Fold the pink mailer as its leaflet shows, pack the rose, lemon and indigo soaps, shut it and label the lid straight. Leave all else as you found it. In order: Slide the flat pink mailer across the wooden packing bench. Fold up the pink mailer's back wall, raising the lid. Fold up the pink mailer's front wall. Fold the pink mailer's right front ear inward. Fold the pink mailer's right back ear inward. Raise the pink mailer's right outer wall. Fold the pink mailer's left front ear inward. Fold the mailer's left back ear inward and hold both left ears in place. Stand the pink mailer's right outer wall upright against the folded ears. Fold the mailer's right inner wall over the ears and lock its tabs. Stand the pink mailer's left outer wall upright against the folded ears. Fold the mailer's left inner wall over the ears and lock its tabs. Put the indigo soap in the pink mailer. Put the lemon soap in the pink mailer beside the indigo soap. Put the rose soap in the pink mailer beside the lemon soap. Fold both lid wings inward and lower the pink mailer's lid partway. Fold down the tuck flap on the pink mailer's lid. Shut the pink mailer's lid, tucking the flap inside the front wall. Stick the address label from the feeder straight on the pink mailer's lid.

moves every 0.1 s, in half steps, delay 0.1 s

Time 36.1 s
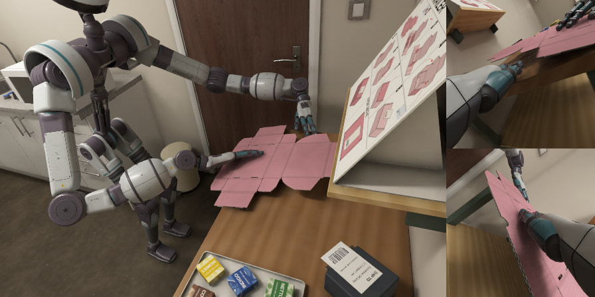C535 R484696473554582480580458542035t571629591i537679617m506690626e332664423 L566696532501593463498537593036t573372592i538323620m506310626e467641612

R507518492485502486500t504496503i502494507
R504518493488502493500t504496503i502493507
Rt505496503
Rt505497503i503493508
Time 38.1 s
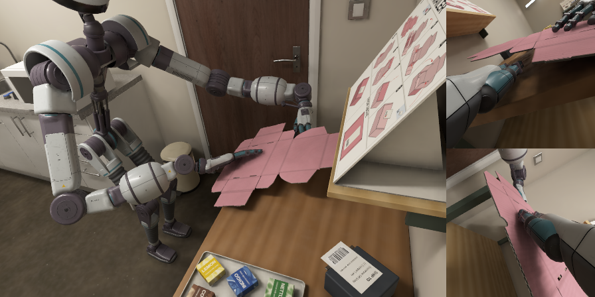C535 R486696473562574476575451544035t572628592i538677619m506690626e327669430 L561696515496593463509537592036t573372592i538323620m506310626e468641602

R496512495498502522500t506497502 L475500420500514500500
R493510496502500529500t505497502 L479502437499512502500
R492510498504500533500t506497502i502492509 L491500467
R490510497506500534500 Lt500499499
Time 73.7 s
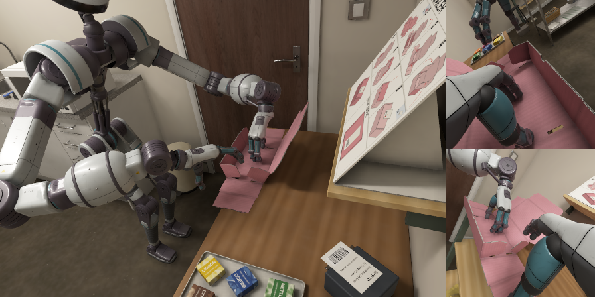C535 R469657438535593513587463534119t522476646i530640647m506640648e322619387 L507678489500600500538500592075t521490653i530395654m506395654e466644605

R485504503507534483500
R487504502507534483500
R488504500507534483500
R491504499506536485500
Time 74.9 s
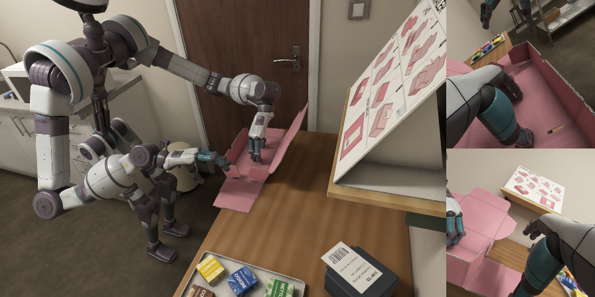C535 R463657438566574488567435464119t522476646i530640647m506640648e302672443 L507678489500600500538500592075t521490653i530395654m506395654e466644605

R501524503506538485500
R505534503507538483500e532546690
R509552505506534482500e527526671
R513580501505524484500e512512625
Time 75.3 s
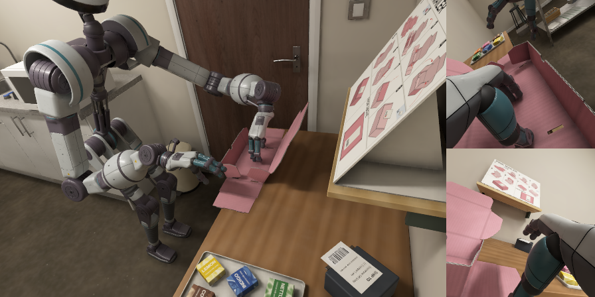C535 R463662438570567475547431446119t522476646i530640647m506640648e306685480 L507678489500600500538500592075t521490653i530395654m506395654e466644605

R516600500504516486500e505504586
R513576498e501500545
Re502500520
hold
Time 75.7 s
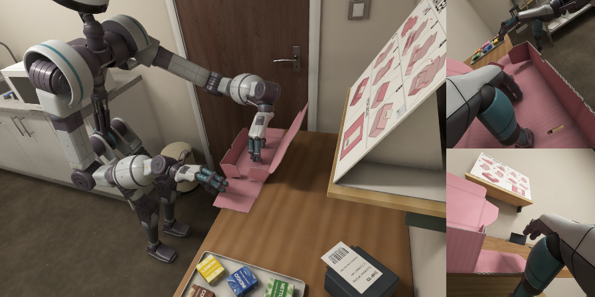C535 R465676437572562469536428440119t522476646i530640647m506640648e307686498 L507678489500600500538500592075t521490653i530395654m506395654e466644605

R502502501502500501500
hold
hold
R525506489e516504472
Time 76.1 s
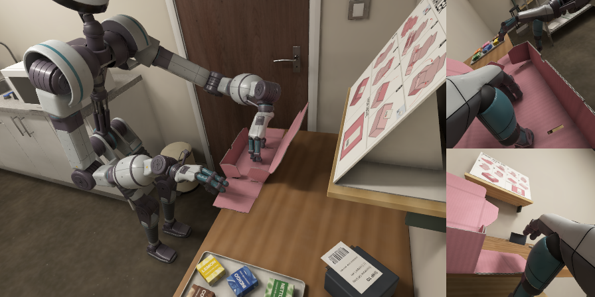C535 R465676438572562469536429440119t522476646i530640647m506640648e308686499 L507678489500600500538500592075t521490653i530395654m506395654e466644605

R544508480e531506444
R555508474e538504427
R546502476501500498500e532500426
R528484479e515494419
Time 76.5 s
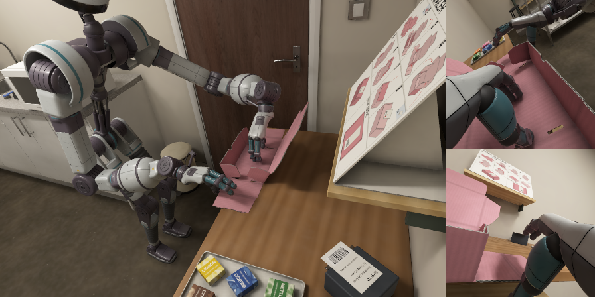C535 R473677434572562469536429440119t522476646i530640647m506640648e313687490 L507678489500600500538500592075t521490653i530395654m506395654e466644605

R509466484500500500500e501490415
R501454491e498490432
R502452501e506494457
R507450509e513498478
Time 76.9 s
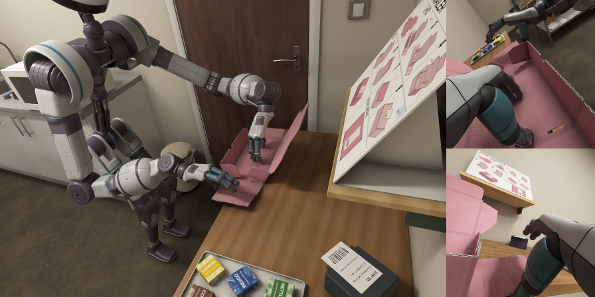C535 R474670431573561469535428440119t521475645i530640647m506640648e315685475 L507678489500600500538500592075t521490653i530395654m506395654e466644605

R510452515e519500488
R513456521t501502501e525502496
R516460528e527502502
R519468534496498502500e526502499
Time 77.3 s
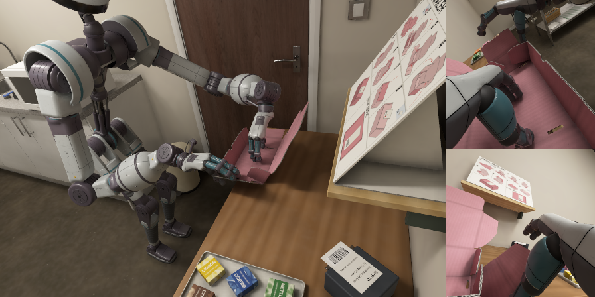C535 R476661435573561469535428440119t520475645i530640647m506640648e318685472 L507678489500600500538500592075t521490653i530395654m506395654e466644605

R522472538493494505500t502503501e524500491
R523480539487488506500e518496473
R523486539484484507500t503502501e513492461
R517494526490490506500e508492470
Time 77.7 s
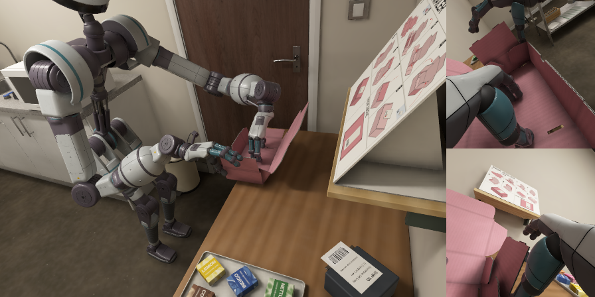C535 R480655443572561469541425448119t520477646i530640647m506640648e322685469 L507678489500600500538500592075t521490653i530395654m506395654e466644605

R508498510496496502500t504501501e504496489
Rt504500501
R499506497503502499500
R492508482512508495500t503500500
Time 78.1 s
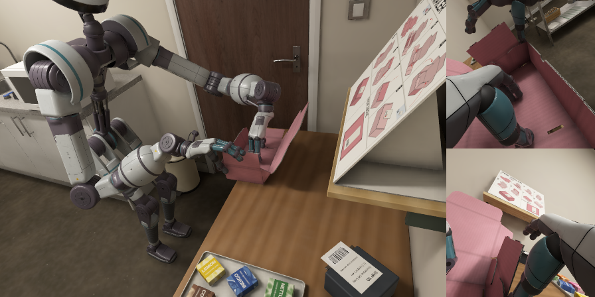C535 R481654445573561469544424452119t521477647i530640647m506640648e323684465 L507678489500600500538500592075t521490653i530395654m506395654e466644605

R485516463520516493500
R479526453517516494500
R480536451510510494500t501499499e476502516
R484548456e472500516
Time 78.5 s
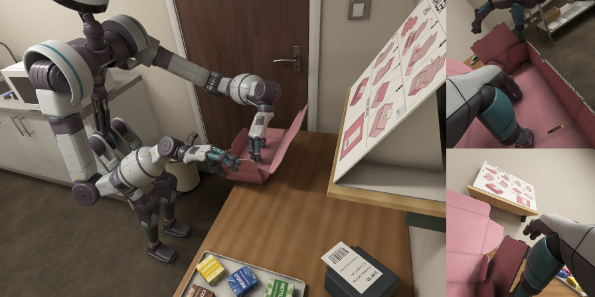C535 R477658438572562469537428441119t523478647i530640647m506640648e321685471 L507678489500600500538500592075t521490653i530395654m506395654e466644605

R487550462t500498499e476502525
R492534482e487504522
R498516492t498499500e497502510 Le499502506
R503502499t498500500e502500504
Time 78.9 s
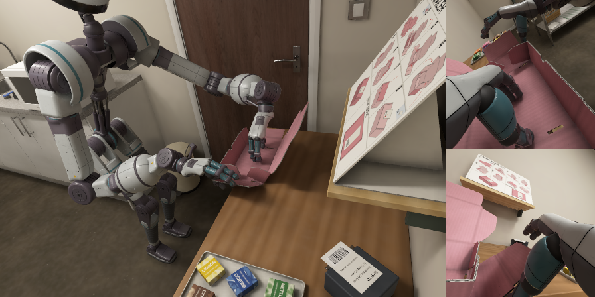C535 R475665432573561469535428440119t523476646i530640647m506640648e316685474 L507678489500600500538500592075t521490653i530395654m506395654e466644605

Re503500502
hold
hold
R471484518t500501501i500499501m500499501 L499478502
R445462535t500505503i500495503m500495503e450494510 L498434503t500505501i500494501m500493501
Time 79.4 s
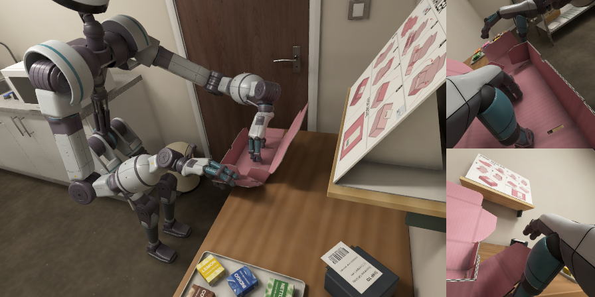C535 R475665432573561469535428440119t522476646i530640647m506640648e316686475 L507678489500600500538500592075t521490653i530395654m506395654e466643605

R454430543t500508505i500492505m500492505e472492493 L500394504t500516501i500486502m500483501
R484410539501496503500t500510506i500490506m500490505 L496390511500498500500t500522499i500478499m500478500
R512424535498486511500t500511504i500489504m500489503 L491408534497492501500t500517498m500483499
R528450531493476519500t500511503i500488503m500489502 L484432563496486502500t500509498i500491498m500491499
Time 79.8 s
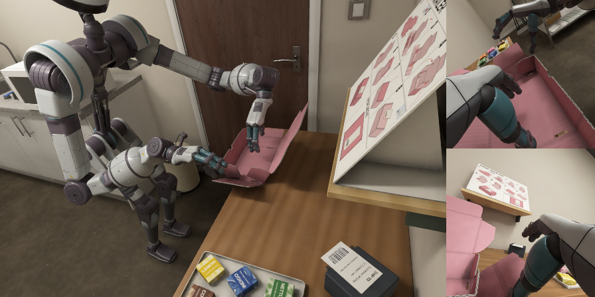C535 R467653440573561470536428440119t521483650i530633652m506633653e312685473 L506661490501600500538500593106t521505654i530379656m506379655e470637606

R530472524491470523500t500511502i500489501m500489501 L480462590494482503500
R525482524494468522500t500511501i500494499m500490500 L474486603492480502500
R522492522494468522500t500509500i500497498m500489500 L470502610494478503500
R523496520494468522500t500502499i500496498m500489499 L470504610494478503500
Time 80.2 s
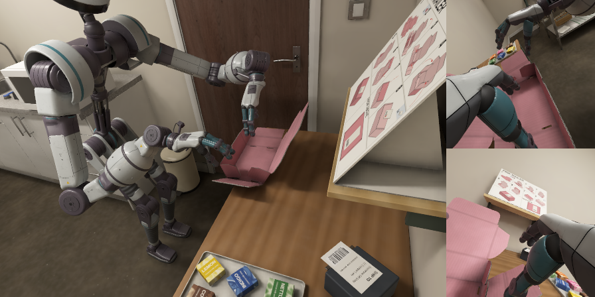C535 R472646446568570480556432452101t521497654i530616656m506619655e319679451 L503651506500600496527504596119t521514652i530370653m506370654e466637625

R525500517494468522500t500479494i500494499m500495499e529438383 L471506608494478503500
R526502515494468522500t500482497i500496500m500496500 L471508608492478502500
R526500515494468522500t500491499i500495500m500497500 L469510607492478502500
R526500520494468522500t500504502i500495500 L468514606492478502500e418456633
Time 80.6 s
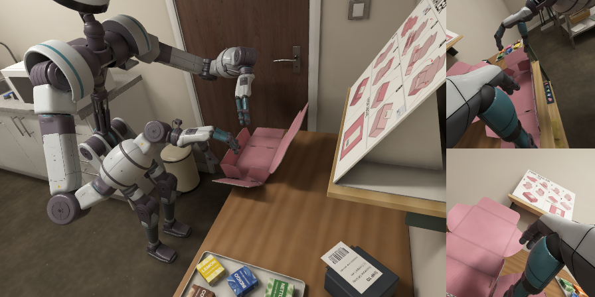C535 R477645450560579490574440470104t521485651i530611654m506609654e326667428 L496651528500600490511510599119t521514652i530370654m506370654e453636651

R524500519495468520500t500509502i500496500 L461530593492480502500e425424635
R523500516495470520500t500510501 L459548578492482502500e436390632
R524502514495470520500t500508501 L454568559490484501500e440400606
R528500516495470520500t500508500 L451578543488486500500e439432576
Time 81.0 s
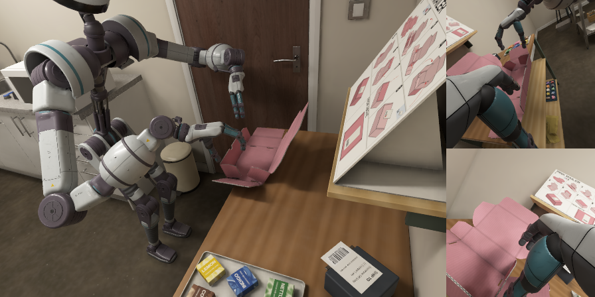C535 R481646455549587498587451491093t521493653i530606654m506606654e335655413 L488657547501599484496516599119t521514652i530370654m506370654e438622678

R527502518495470520500t500508500 L461566526493490500500e457468542
R526500520495470520500t500510500
R527500518494468522500t500506500 L499506502
R528502519494468522500t500506500
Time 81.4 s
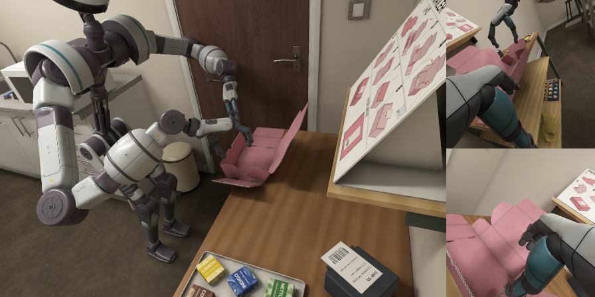C535 R486646459536593503592464512083t521503653i530606654m506606654e346644404 L481668552503598479489521597119t521514652i530370654m506370654e429612689

R528502519494468522500i500498500m500499500
R527502521494470522500i500501500m500501500
R527502521494470522500i500501500m500500501
R528508523494470522500t500501500i500501500
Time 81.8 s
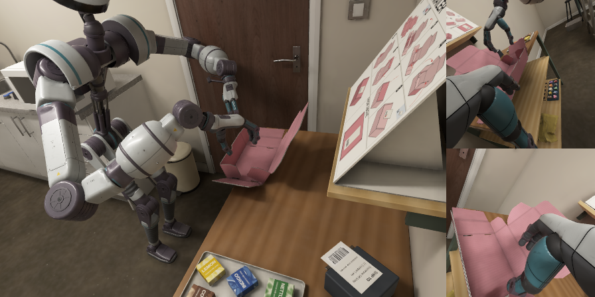C535 R491647462520598504592479534077t521509653i530605654m506606654e360635401 L481668552503598480489520597119t521514652i530370654m506370654e429612689

R526520522494468522500
R526530522494468522500
R520556517495476516500m500500499
R513586513497486510500
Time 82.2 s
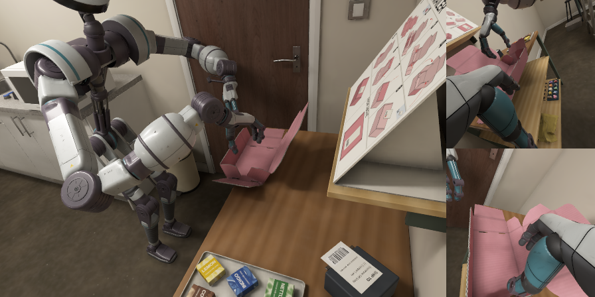C535 R495650467504600502584495555077t521509653i530606654m506606655e375630403 L481668552502598480489520597119t521514652i530370654m506370654e429612689

R503608506 L500500500
R500608500
R498580499
R500538500
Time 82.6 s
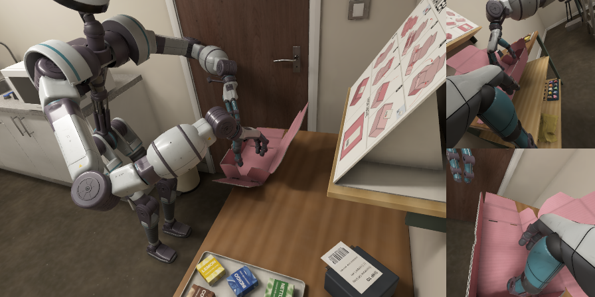C535 R497670469500600501580500560077t521509653i530606654m506606654e375636408 L481668552502598480489520597119t521514652i530370654m506370654e429612689

hold
hold
hold
hold
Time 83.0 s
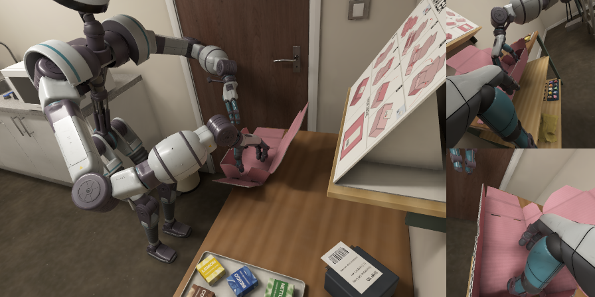C535 R497674469500600501580500560077t521509653i530606654m506606654e374638409 L481668552502598480489520597119t521514652i530370654m506370654e429612689

hold
R498498499 L498500499
hold
hold
R499500502
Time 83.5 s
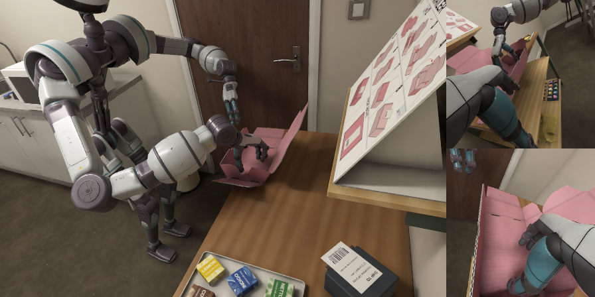C535 R496674469500600501580499560077t521509653i530606654m506606654e374638409 L481668552502598480489520597119t521514652i530370654m506370654e429613689

hold
R500506500 L501502498500502496500
R498520499 L501508491505502487500
R497534501 L500512484511504477500
R497536501 L500514479514504471500
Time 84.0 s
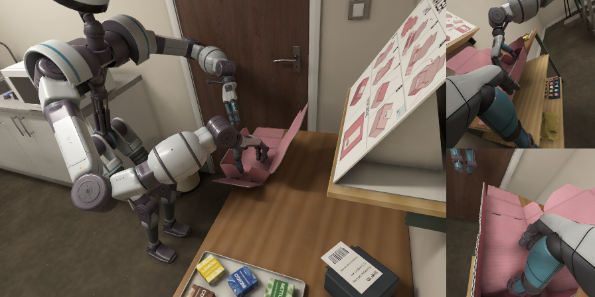C535 R496677469500600501580500560077t521509653i530606654m506606654e374638409 L481669551508598482491519598119t521514652i530370654m506370654e429613688

R500528500 L502514480514504469500
R498530499 L502516480514504471500
Rm500500501 L505516480514504471500
Rt500502501 L506516478514506471500
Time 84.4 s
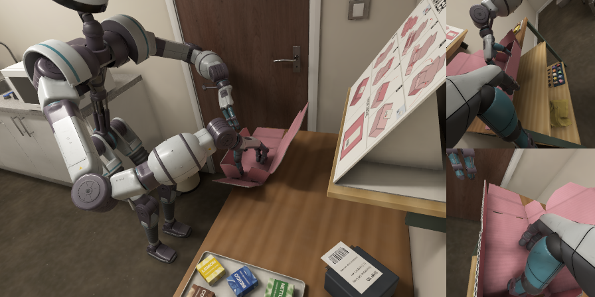C535 R496678469500600501580499560077t521509653i530606654m506606654e373639410 L482672548528596491498510599119t521514652i530370654m506370654e430620684

Rt501502501 L503518479514506471500
L503516479513504470500
Rt501503501 L511514481512504472500
L536508486
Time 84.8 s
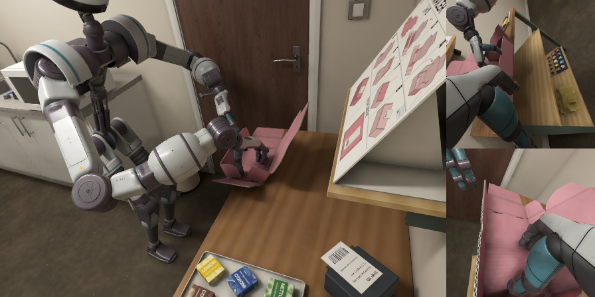C535 R496678469500600500580500560077t521509653i530606654m506606654e374639410 L483675544547588498502501600119t521514652i530370654m506370654e429629679

Rm501501502 L559502486
Rm501501501 L570500479
Rt501503500i501501501 L563500467
L559500458501504505500
